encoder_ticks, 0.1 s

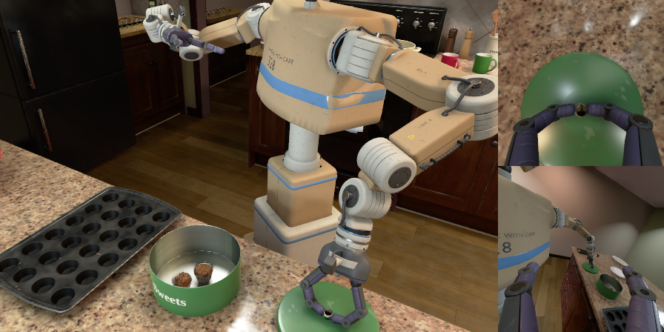R joints 58 41 -30 107 -62 46 140, 320 -79 361, -30 95 -7, 91 30 30, 126, tips 0 -74 146, 0 74 147. L joints 106 94 -126 100 -48 -19 -149, 334 618 16, 37 21 -90, 49 -87 0, 14, tips 0 16 129, 0 -14 129. Torso joints 581. Camera 670 1000 616, -37 -79 -49, -91 42 0
2712,2512,1703,3266,1347,2569,3636,126,0,-74,146,0,74,147,3255,3113,611,3186,1503,1837,348,14,0,16,129,0,-14,129,581

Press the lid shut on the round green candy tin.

2712,2512,1703,3265,1347,2569,3636,126,0,-74,146,0,74,147,3263,3119,627,3192,1478,1836,349,0,0,12,127,0,-6,126,581
